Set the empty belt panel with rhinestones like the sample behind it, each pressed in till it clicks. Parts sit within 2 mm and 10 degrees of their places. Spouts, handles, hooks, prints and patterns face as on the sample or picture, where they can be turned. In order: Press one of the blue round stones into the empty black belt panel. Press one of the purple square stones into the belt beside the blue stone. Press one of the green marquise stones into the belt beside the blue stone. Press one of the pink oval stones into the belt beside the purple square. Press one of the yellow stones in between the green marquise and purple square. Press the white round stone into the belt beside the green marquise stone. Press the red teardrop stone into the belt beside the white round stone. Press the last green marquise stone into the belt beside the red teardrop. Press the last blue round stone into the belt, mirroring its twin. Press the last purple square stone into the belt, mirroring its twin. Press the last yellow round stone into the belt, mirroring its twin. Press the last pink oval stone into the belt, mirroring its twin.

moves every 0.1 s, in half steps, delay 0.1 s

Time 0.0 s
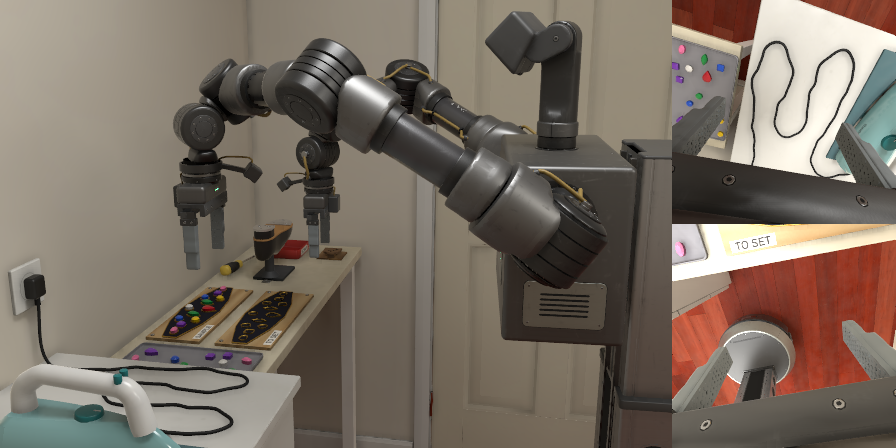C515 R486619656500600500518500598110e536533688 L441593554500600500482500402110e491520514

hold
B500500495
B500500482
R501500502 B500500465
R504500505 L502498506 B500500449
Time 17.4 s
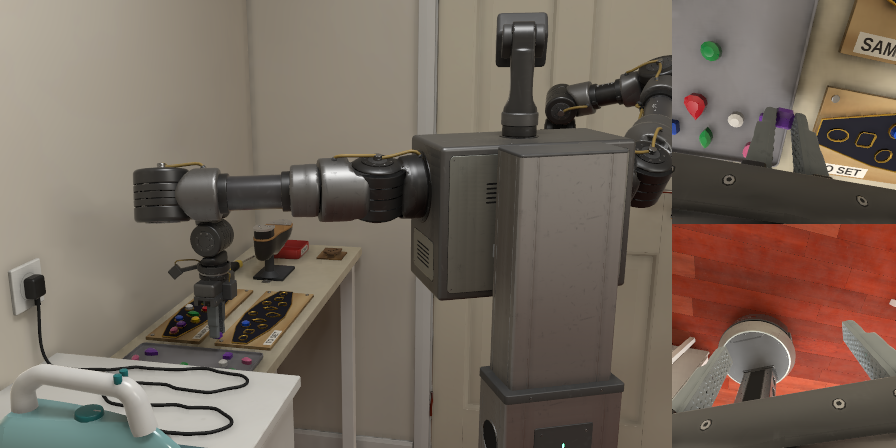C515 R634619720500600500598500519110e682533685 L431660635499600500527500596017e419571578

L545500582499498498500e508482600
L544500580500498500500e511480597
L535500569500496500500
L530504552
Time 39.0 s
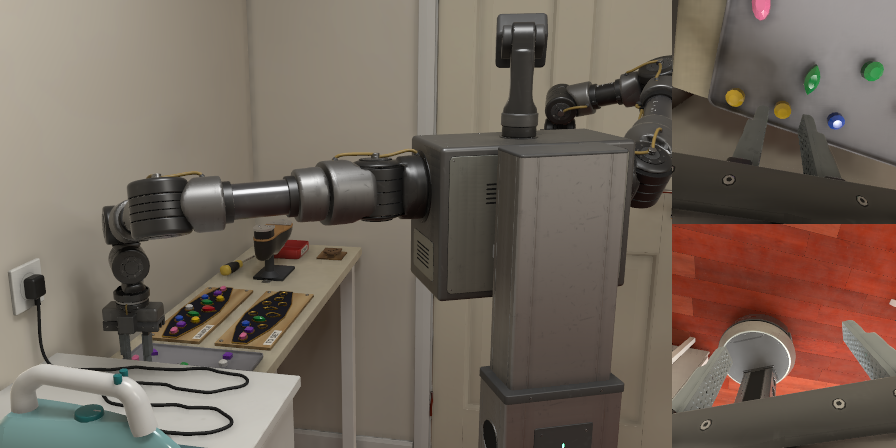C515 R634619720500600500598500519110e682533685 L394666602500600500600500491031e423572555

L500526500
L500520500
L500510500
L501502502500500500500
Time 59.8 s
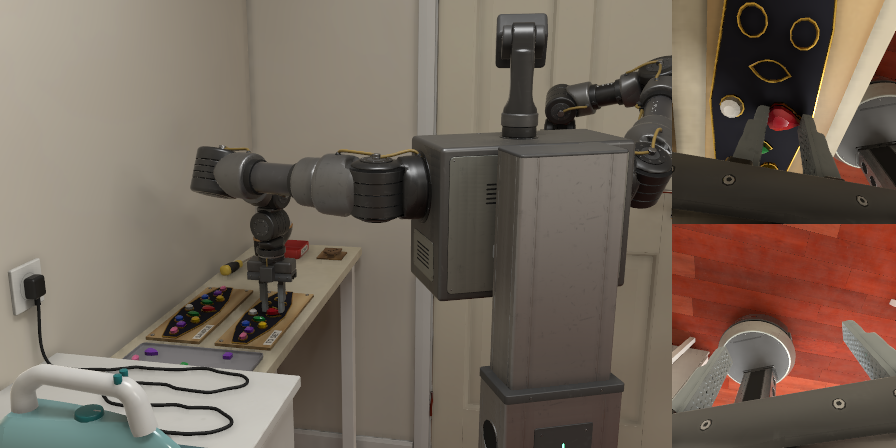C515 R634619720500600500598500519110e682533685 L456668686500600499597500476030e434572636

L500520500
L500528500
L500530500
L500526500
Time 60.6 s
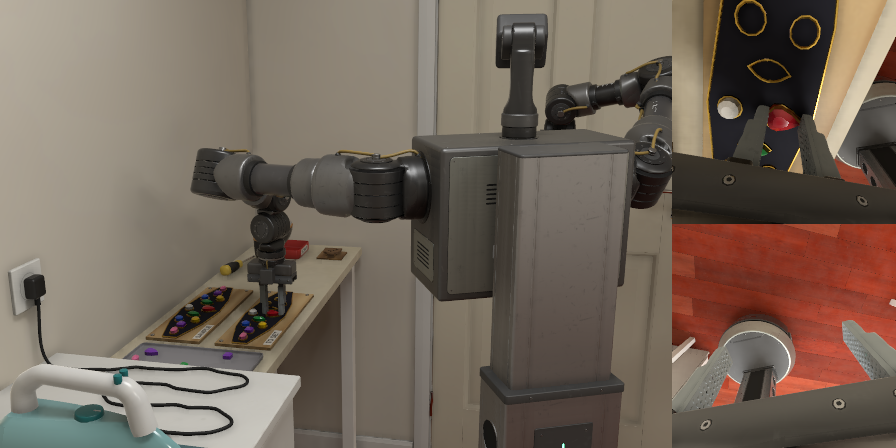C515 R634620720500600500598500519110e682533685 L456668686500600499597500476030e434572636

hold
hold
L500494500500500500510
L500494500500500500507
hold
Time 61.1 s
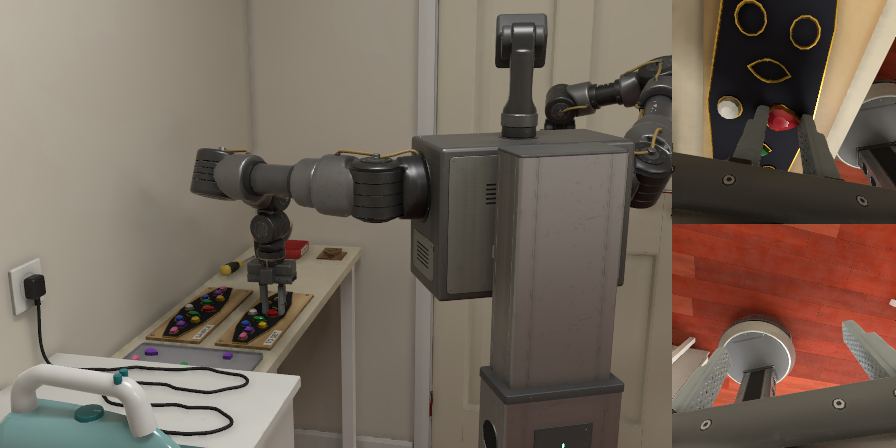C515 R634619720500600500598500519110e682533685 L456668686500600500597500476030e434572636

hold
L500498497
L500488500
L499474498
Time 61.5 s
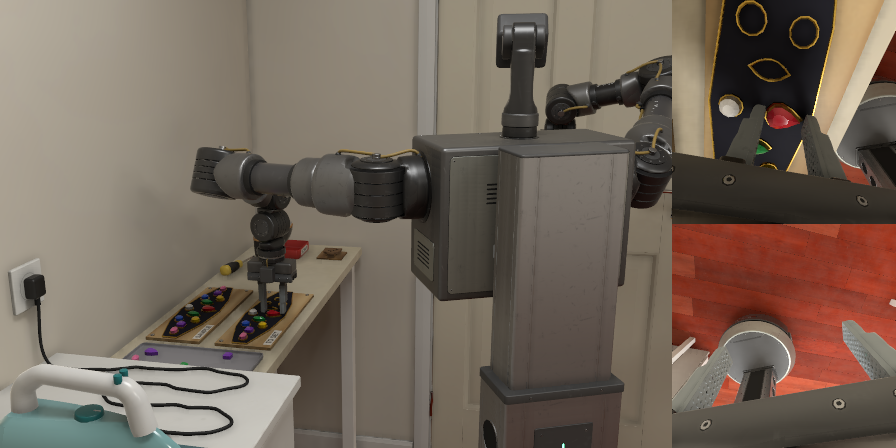C515 R634619720500600500598500519110e682533685 L456666686500600500597500476037e434572635

L495466494
L490468487
L482478473500498500500
L470492458500496500500
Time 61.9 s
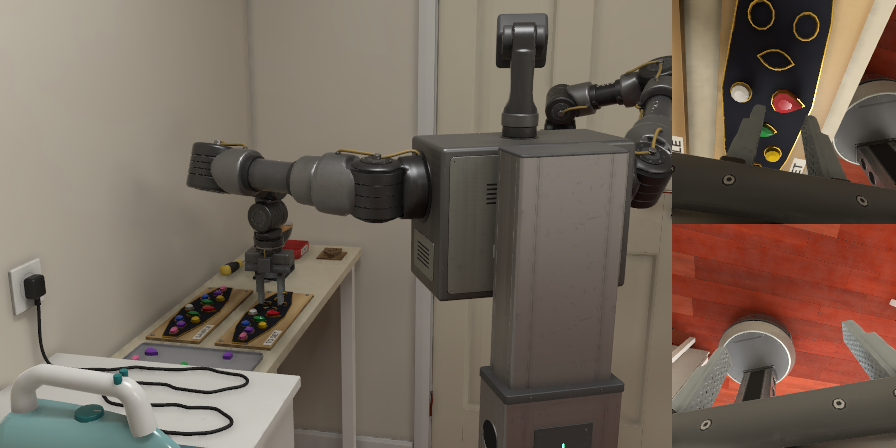C515 R635619720500600500598500519110e682533685 L454660683500600500597500477037e431568631

L455500441500496500500
L444502427e463496422
L439500421500496500500e464496414
L440500418e469502410
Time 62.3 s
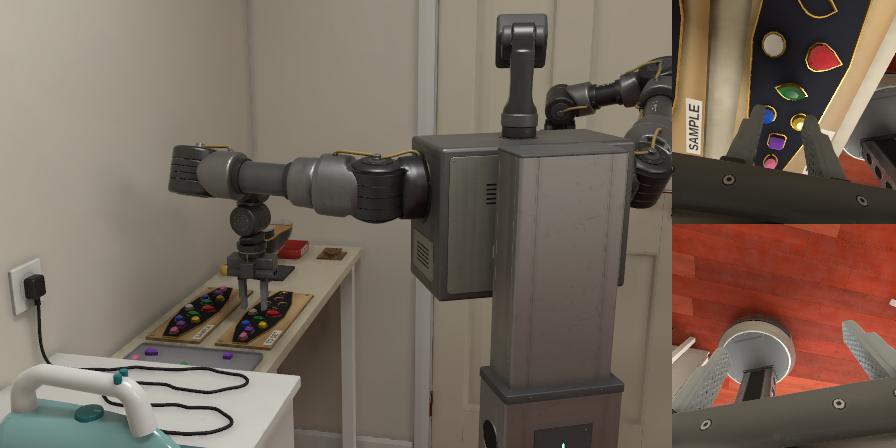C515 R634619720500600500598500519110e682533685 L442660668500600500598500480037e424568615

L437500415500496500500e471502403
L436500413e476506400
L436500416500496500500
L438500416
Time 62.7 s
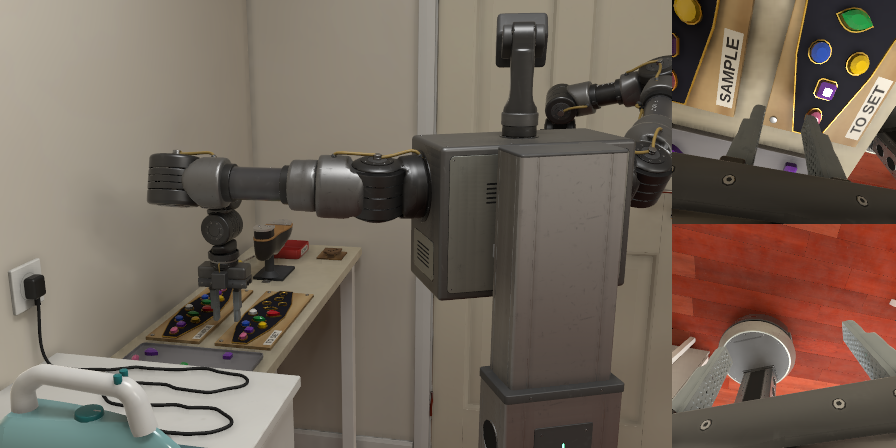C515 R634619720500600500598500519110e682533685 L429660650500600500598500482037e419569594

L438498416500496500500
L437500415
L436500416498496501500
L437500417
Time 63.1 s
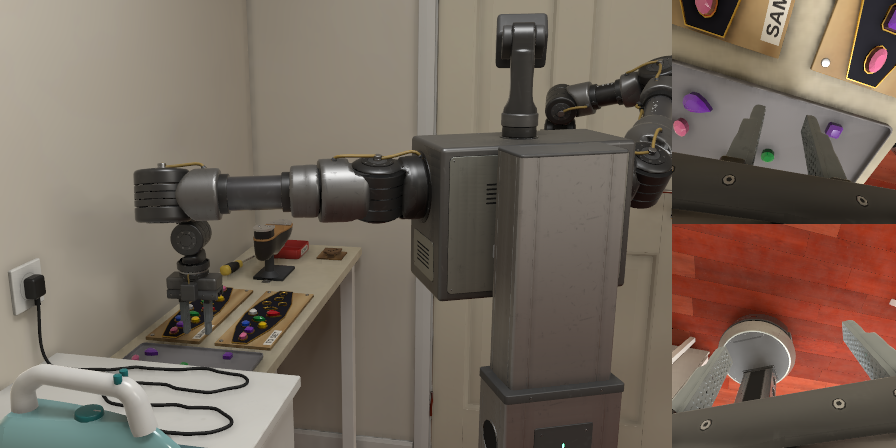C515 R634619720500600500598500519110e682533685 L417660634500600501599500484037e419571579

L442500421498496501500
L447502427
L455510438500496500500
L465518454
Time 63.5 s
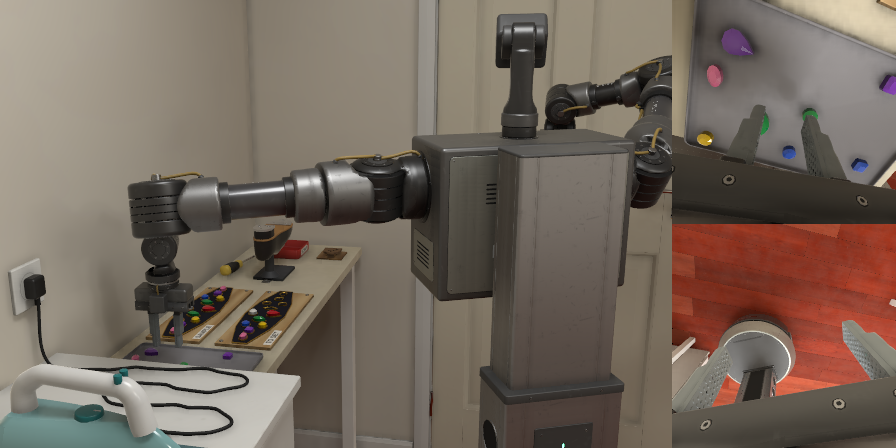C515 R634619720500600500598500519110e682533685 L404661616500600500599500487037e421574562

L476520468
L487520483500498500500
L495524494
L499526498
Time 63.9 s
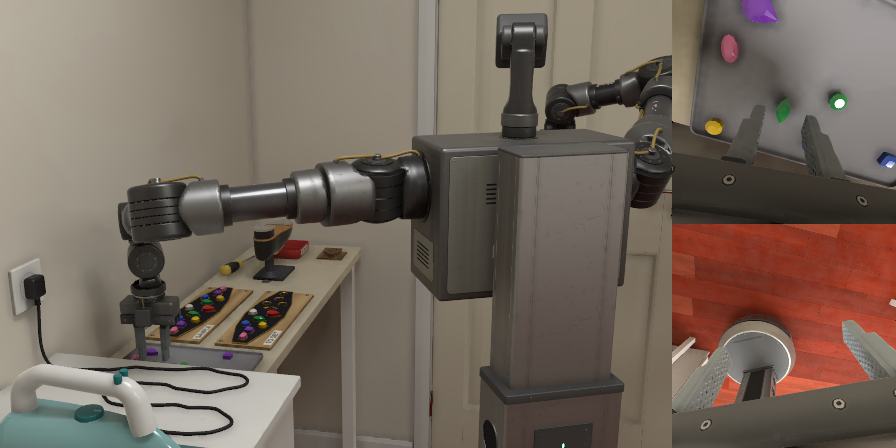C515 R634619720500600500598500519110e682533685 L400665612501600500599499488037e421574560

L500524500
L500520500
hold
L501502502
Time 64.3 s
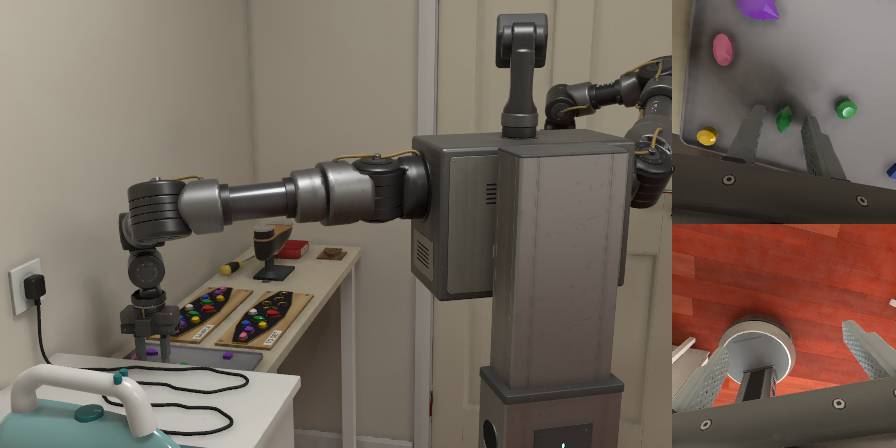C515 R634619720500600500598500519110e682533685 L400670612500600500599500488037e421574561

hold
L500500500
L500500500500500500463
hold
hold
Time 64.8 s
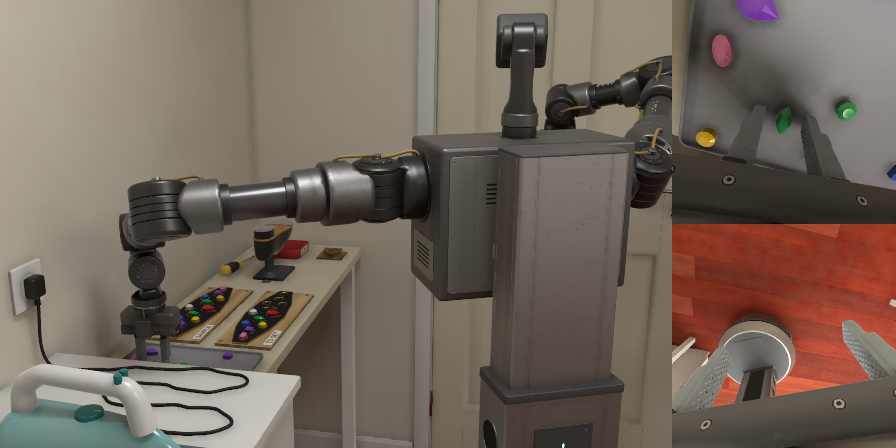C515 R634619720500600500598500519110e682533685 L400670612500600500599500488022e421574561

hold
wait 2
L500498500
L500486500
L500472500500498500500
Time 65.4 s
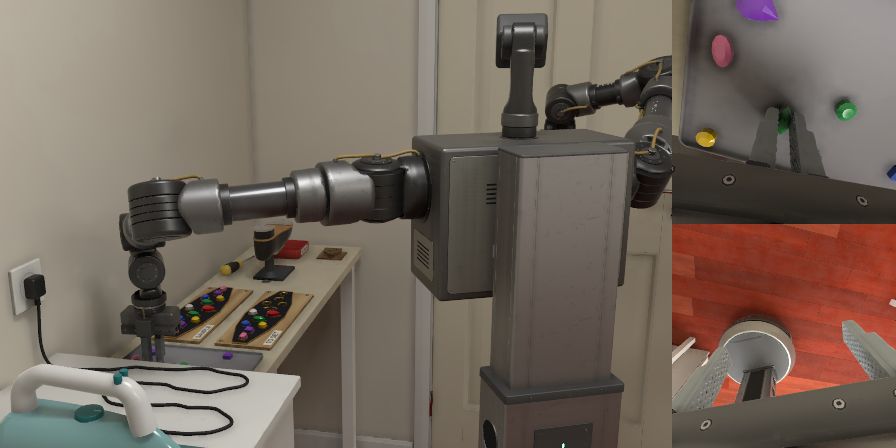C515 R634619720500600500598500519110e682533685 L400670612500600500599500488013e421574561

L504464505500492500500
L511462514498484501500
L520468533498474501500
L531478550500466500500
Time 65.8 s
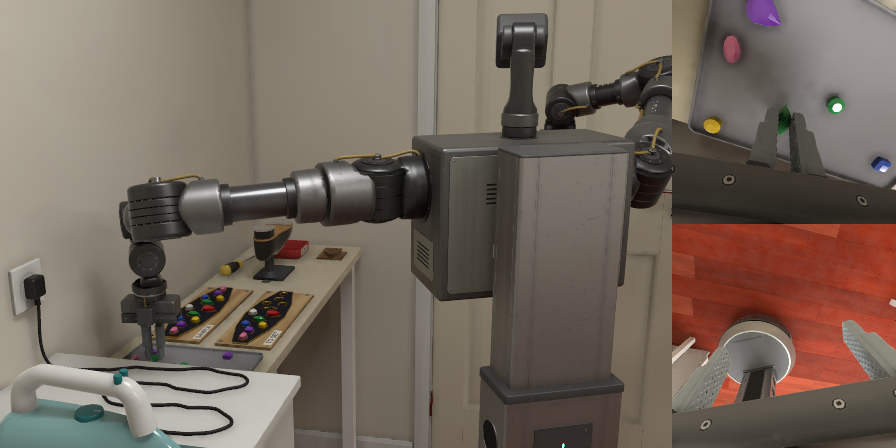C515 R634619720500600500598500519110e682533685 L401663613500600500600500494013e421574560

L542490568500462500500
L550496582500460500500
L555500591500462500500
L560500598502462499500
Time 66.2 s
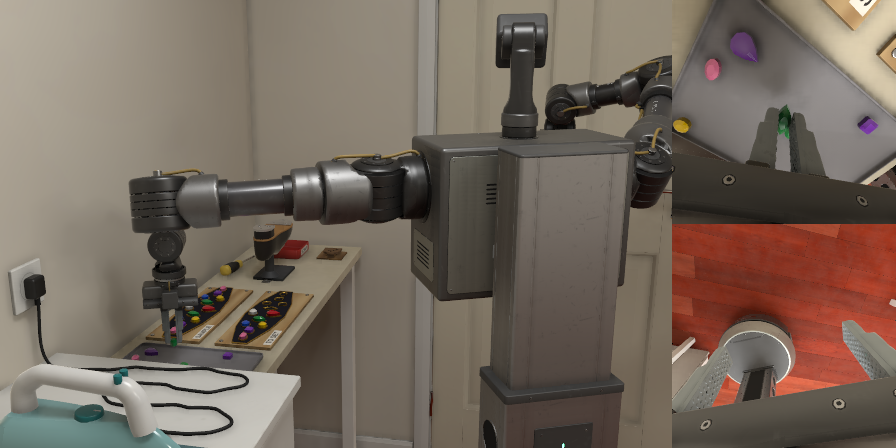C515 R634619720500600500598500519110e682533685 L411660629499600500597501525013e419572576

L560500595502462499500
L560498595500460500500e504490598
L560500595500460500500e509486601
L561500599500460500500
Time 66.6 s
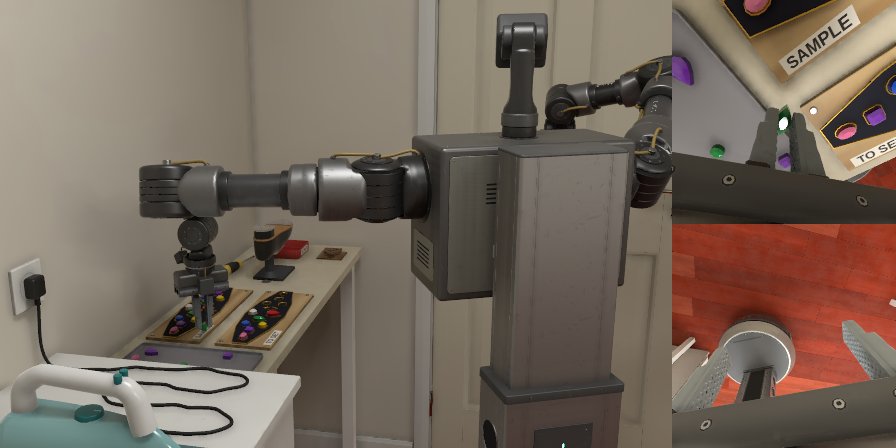C515 R634619720500600500598500519110e682533685 L422660647500600500588500548013e419571591

L558498599500460500500
L559500596500462500500e528492602
L560500595502462499500e537486600
L560498598502460499500
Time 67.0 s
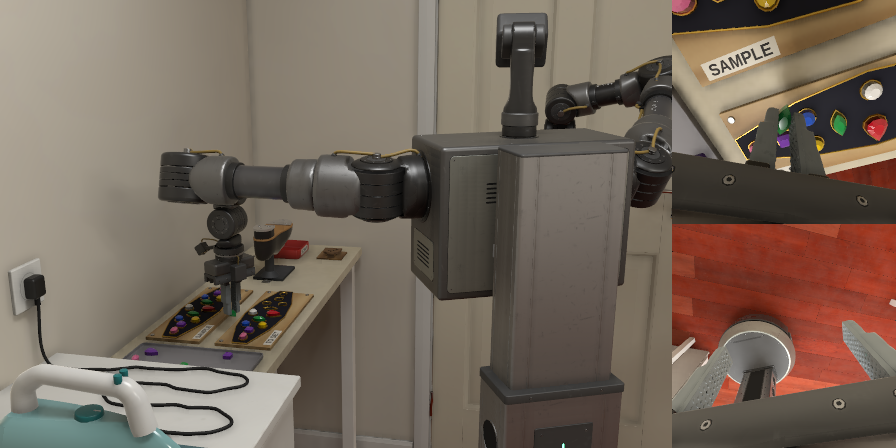C515 R634620720500600500598500519110e682533685 L435660668500600499570501571013e423569614

L555498589500460500500
L553500583500462500500e546496583
L542502568500462500500e542492568
L531504554501462502500e535500552
